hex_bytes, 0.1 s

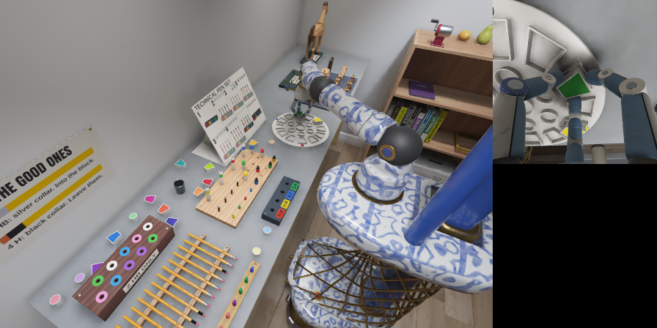R 293 788 1186, -1 100 0, 89 1 46, 32, tips 0 -24 146, 21 12 146, -21 12 146. Base. Camera 822, 1 70 71, 100 -2 0

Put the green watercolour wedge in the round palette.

8018007FB800800800C0D800800800800800800800800800800800800
